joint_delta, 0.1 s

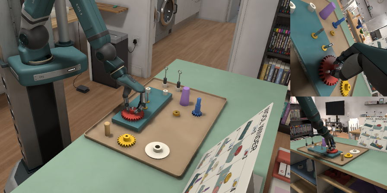R joints -24 23 130 -12 -22, 485 197 59, 18 -18 -97, 75 67 2, 15, tips 15 27 125, 21 58 126, 4 57 126. Torso joints 569. Camera 1184 -316 640, -67 54 -52, 61 79 4

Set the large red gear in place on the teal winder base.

R500501500498500503t500498500i500502500m500502500
